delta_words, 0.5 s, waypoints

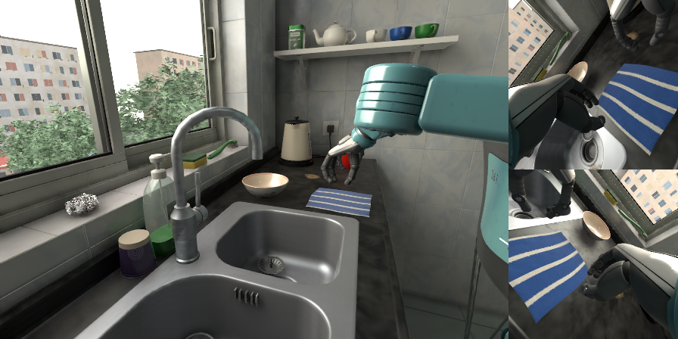R 330 252 882, 0 100 0, -98 0 17, 23, tips 16 31 122, 21 66 124, 4 71 124. L 251 249 723, 0 100 1, 70 0 -71, 28, tips 16 -28 123, 21 -68 124, 4 -73 125. Camera 349, -1 28 96, 100 2 0

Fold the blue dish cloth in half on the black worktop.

R left 4 down 28 near 10 ccw 2 open 17t499489502i500508502m500503501 L right 7 down 31 away 21 cw 1 open 13t500509501i500494501m500499501
